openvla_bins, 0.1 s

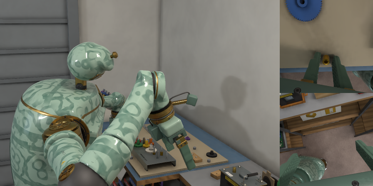R 104 163 857, 38 85 35, 34 22 -91, 110. L -115 241 1733, 0 97 24, 9 24 -97, 23. Base. Camera 680, 0 -97 -24

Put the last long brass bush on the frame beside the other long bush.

128 128 128 128 128 128 255 128 128 128 128 128 128 1 128 128 128
